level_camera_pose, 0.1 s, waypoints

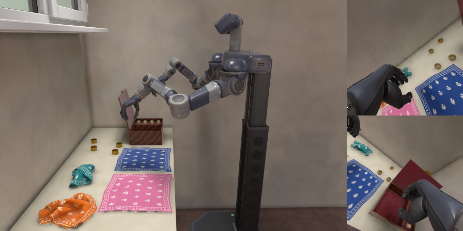R -99 392 1769, 1 100 0, -100 1 -2, 30, tips 16 26 123, 21 70 125, 4 72 125, -12 74 122, -27 76 109. L -238 446 1424, 0 100 0, 100 0 2, 30, tips 15 -26 123, 21 -70 125, 4 -72 125, -12 -74 122, -27 -76 109. Base. Camera 1542, 0 29 96, 100 0 0
R475598692501600500400501498030t500500500i500500500m500500500r500500500l500500500 L441612606500600500600500502030t500500500i500500500m500500500r500500500l500500500 B500500500

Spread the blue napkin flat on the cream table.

R469604686500600500400500498038t499494501i500503501m500502501 L438617603500600500600500502038t500505500i500496500m500499500
